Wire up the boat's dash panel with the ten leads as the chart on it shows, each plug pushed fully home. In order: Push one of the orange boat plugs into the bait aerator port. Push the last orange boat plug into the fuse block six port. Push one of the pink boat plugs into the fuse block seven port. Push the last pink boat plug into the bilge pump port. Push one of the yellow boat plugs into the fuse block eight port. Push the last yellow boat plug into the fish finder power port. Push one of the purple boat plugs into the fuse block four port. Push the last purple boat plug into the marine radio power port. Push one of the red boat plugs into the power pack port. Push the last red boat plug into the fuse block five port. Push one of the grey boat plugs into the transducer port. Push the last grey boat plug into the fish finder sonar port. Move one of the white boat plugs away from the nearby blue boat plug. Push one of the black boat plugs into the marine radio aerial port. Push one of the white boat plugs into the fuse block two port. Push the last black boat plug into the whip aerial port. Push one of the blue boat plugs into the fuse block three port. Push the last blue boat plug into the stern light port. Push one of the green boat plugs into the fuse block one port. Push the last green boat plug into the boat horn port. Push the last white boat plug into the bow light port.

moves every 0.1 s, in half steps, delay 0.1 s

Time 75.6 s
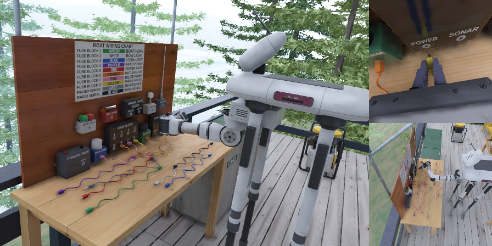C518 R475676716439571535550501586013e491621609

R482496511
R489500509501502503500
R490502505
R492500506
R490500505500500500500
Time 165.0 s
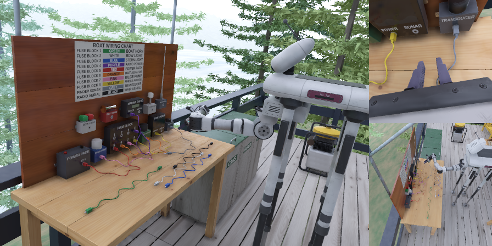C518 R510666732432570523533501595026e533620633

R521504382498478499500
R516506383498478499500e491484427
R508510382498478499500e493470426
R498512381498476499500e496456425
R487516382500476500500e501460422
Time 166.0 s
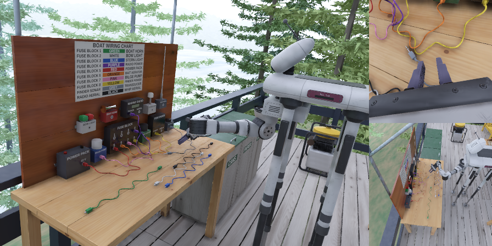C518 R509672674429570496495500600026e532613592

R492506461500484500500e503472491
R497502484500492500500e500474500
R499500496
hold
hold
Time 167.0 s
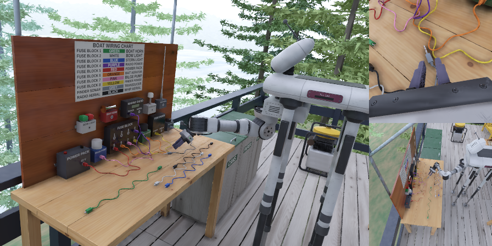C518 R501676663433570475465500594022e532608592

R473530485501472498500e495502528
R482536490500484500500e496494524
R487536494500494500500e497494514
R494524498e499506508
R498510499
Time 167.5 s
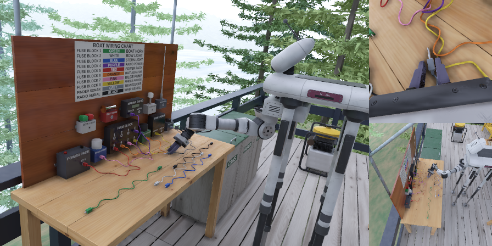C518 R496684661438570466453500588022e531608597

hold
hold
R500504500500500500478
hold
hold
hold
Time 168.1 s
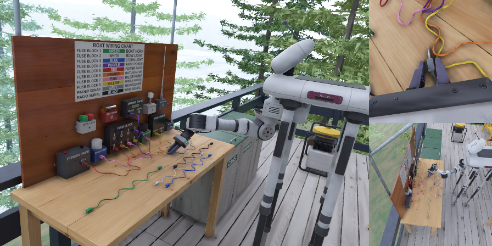C518 R496684661437570466453500588022e531609597

hold
hold
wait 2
R500488500499512497500
R501468503499524497500
R510442508500530500500
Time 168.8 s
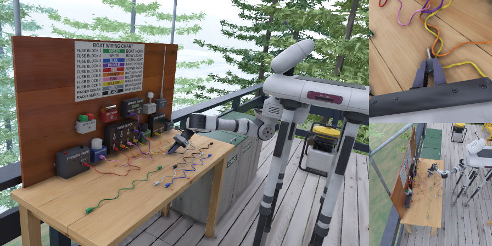C518 R496683661436570468455500589013e531608596

R527430515502532501500
R554436527500534500500
R581450536500532500500
R594464547500532500500
R593476555500532500500
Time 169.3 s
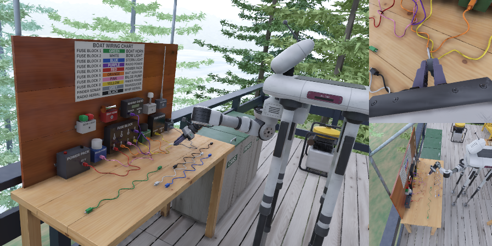C518 R507668666430570488482500598013e533597590

R576488576499532497500e492490556
R551496598501532498500
R517502611500532500500
R491508615500532500500
R470512614501534498500
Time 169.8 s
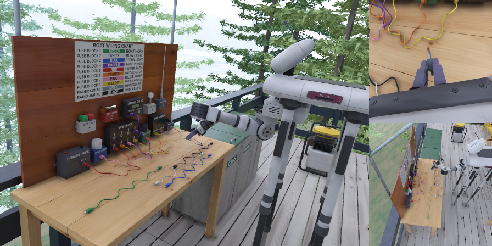C518 R523665688429570508511500599013e531595604

R457516610503534499500
R443518601502534501500e498514531
R433520593502532501500e499512527
R421522583502530501500
R415524571503528499500
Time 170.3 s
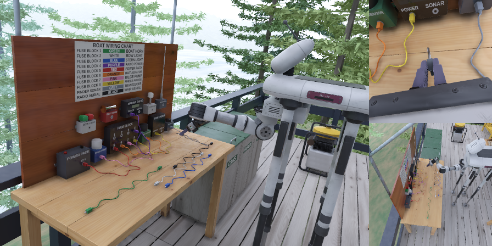C518 R511669715435571527539500592013e531599615

R418522555
R429518541502506501500
R445514530e502512526
R462510519
R480504508
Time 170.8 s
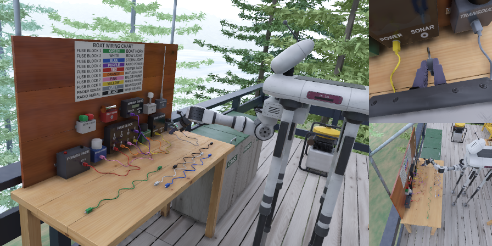C518 R493675729439571536551500586013e531605622

hold
hold
hold
R486498504
R475496511499500502500
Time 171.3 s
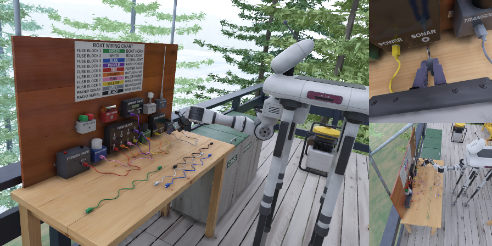C518 R490675730439570536551500586013e531605623

R475496513
R482498511
R484500509
R485500508
R490500505
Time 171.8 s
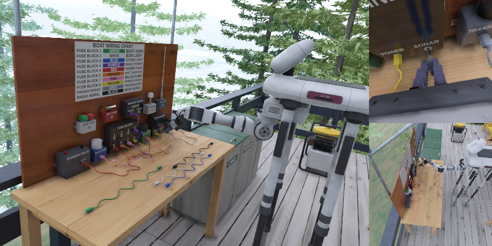C518 R484675733438570536551500586013e531606626

hold
hold
hold
R492502504
R484502509
R481502513
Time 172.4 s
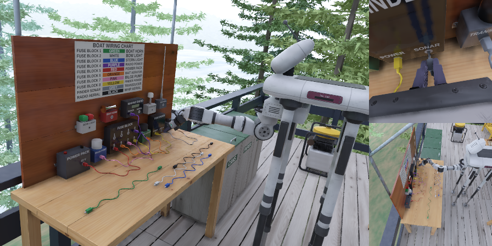C518 R482675734438570536551500586013e531607627

R478502514
R479502512
R474502514
R468504519
R471506518
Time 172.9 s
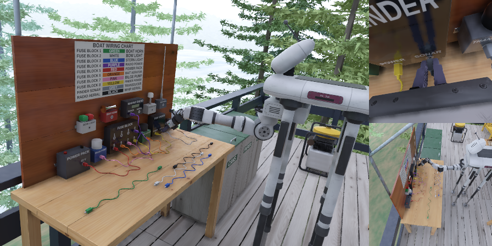C518 R479675735439571535550501586013e532608630

R477506513
R477506513
hold
hold
R484504509
R489502507
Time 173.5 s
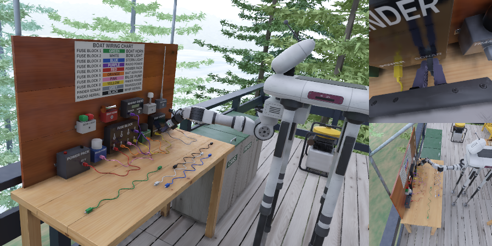C518 R479675736439571535550501586013e532608631

R495500503
R500500500
hold
R500498500
hold
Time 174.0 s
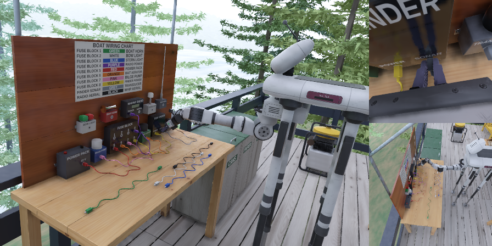C518 R479675736439570536551500586013e532608630

hold
hold
R502498501502500501513
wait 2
R501498498499500502500
hold
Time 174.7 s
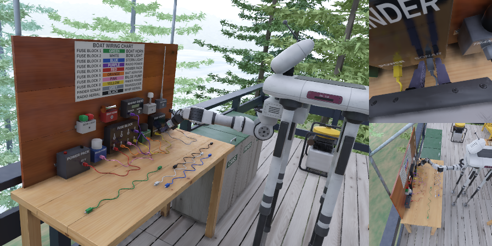C518 R479674736439570536551500586026e532608629

hold
R503498499
R510484495
R521464488500502500500e499468478
R537446479500512500500e497452459
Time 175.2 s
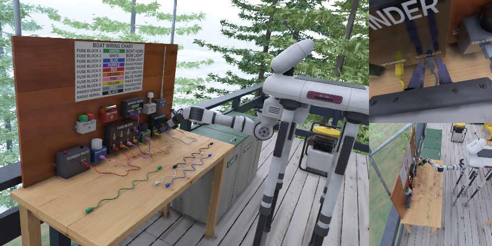C518 R481671734438570536551500586026e531605628

R549436468500522500500
R558444454501532498500
R562460441498538499500
R564484429498542499500e508468389
R564500422500542500500e514474389
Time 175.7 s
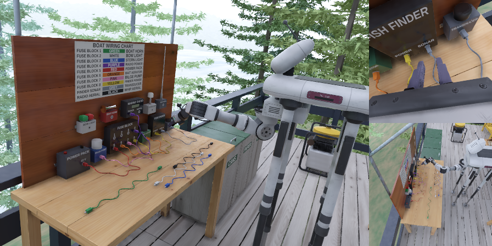C518 R494659724449570550570501571026e531595611

R561514419501540498500e519480393
R559520419499540497500e525480401
R559524419499542497500e531474407
R560524417500542500500
R559524414500542500500e539480416
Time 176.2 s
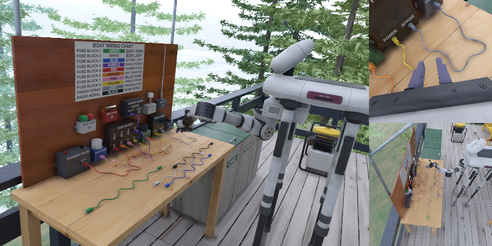C518 R510663703470571564591501541026e537589584

R560524415499542497500e540498414
R560522417499540497500e540522412
R559522419501540498500e543550405
R559522419500542500500e548578402
R560520417500542500500
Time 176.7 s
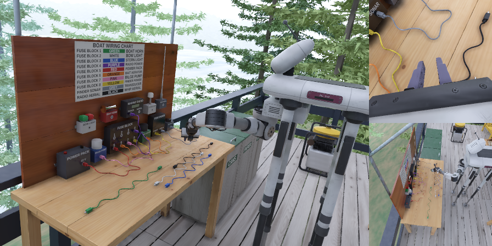C518 R525668681494571570600501507026e547591561

R560520417501542498500
R556518422501542498500
R546514438501538498500
R534512455501532498500
R519508475501520498500
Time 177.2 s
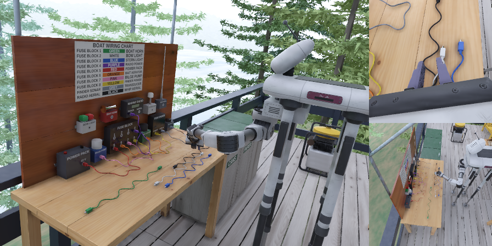C518 R539673662518571568596501473026e561612542

R507504492500508500500
hold
R500500500
R501500503500502500496
R514508520500510500500
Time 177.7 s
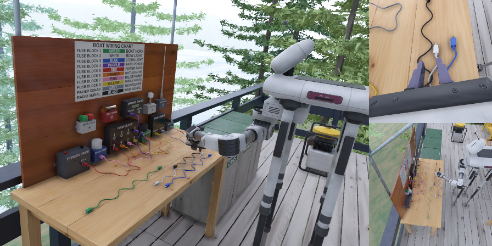C518 R541674660522571567595501468026e563615540

R529518539500520500500
R536530548500526500500
R536536544500526500500
R526542530500516500500
R513542517
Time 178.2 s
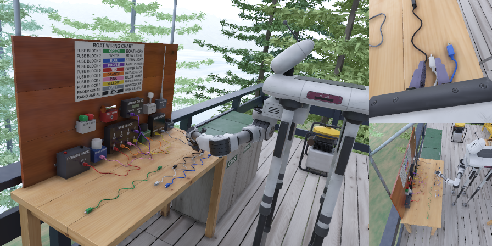C518 R548680670534571562587501451022e555619548

R504528508
R501512503
hold
hold
R498502499498500499478
hold
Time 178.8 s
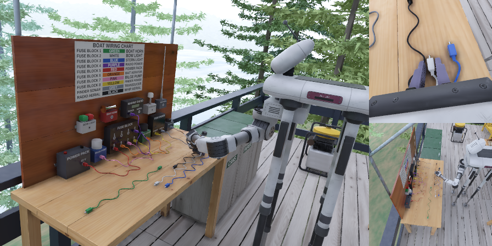C518 R549685672535571561587501450022e553623551

hold
R503502499
hold
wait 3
R496484499
R491468501500500500500
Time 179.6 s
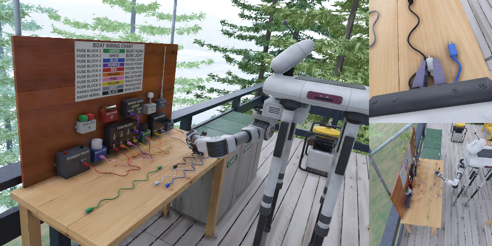C518 R549685672534571561587501450013e552622551

R478462508500490500500
R468466514500478500500
R458474518500468500500
R453482520502462501500
R449490521502458501500
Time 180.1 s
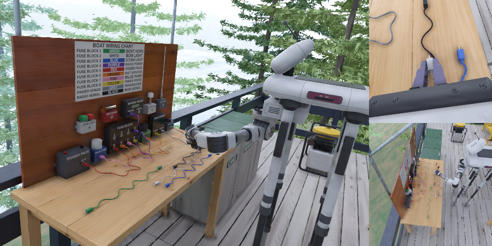C518 R543677674526571565593500462013e552616551

R449498521500458500500
R447504520499460502500
R447510518499460502500
R448514516499458502500
R453518516500460500500e480458535
